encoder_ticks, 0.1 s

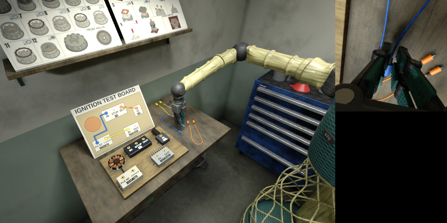R joints 92 51 73 93 95 75 80, 785 -320 66, -5 5 -100, -65 -76 -1, 12. Torso joints 734. Camera 735 532 803, 12 -79 -61, -99 -12 -3
3099,2631,2875,3101,3127,2900,2962,12,734

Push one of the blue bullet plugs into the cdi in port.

3136,2599,2868,3114,3061,2906,3005,0,734
